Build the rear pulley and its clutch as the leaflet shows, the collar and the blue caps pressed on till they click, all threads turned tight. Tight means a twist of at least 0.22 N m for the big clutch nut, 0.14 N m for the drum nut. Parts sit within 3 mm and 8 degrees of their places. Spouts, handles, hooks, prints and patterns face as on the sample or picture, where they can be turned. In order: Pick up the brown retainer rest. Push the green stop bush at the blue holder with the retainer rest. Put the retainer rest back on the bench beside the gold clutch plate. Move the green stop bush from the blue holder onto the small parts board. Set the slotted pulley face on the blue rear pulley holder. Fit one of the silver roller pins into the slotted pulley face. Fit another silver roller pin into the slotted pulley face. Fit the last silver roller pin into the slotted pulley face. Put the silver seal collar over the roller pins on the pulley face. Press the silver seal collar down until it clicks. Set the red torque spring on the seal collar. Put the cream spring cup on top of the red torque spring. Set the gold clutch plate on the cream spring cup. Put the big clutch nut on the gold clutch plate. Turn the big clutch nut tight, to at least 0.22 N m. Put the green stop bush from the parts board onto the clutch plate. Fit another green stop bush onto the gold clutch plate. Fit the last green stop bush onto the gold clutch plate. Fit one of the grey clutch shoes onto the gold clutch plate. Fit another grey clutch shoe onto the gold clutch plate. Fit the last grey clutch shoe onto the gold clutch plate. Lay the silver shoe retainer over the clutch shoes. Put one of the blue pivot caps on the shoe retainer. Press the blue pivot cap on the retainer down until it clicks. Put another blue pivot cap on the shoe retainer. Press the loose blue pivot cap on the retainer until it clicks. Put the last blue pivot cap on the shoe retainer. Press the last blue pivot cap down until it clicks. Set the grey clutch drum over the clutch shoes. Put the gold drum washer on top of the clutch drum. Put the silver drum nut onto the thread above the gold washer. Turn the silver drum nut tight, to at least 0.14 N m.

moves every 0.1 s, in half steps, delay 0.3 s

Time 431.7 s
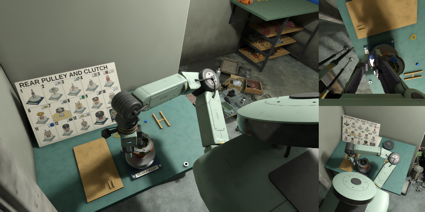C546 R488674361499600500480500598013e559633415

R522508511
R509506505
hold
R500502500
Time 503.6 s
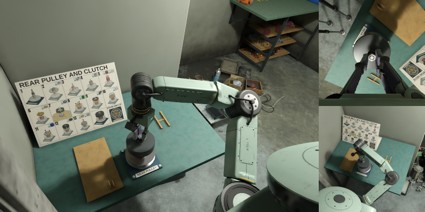C546 R494670376500600500417500556019e582629381

R500498500501604498500e498500499
R502498501501604498500e501496498
R502498501500604500500e500500500
R500498500500604500500e500498500
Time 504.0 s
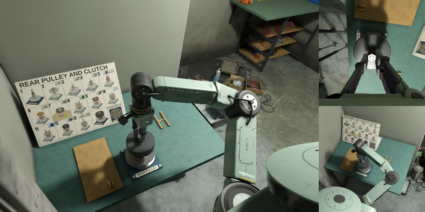C546 R494670376500600500462500592019e582629382

R500498500501606498500e498496499
R500498500501606498500e498498499
R502498501500604500500e501498498
R502498501500606500500e500500500
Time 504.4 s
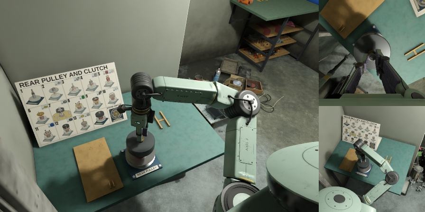C546 R494670376500600500540500591019e582629382

R500498500501604498500e499496498
R500498500499600498500e498500499
R500498500500576500500
R502498501500550500500e504490495
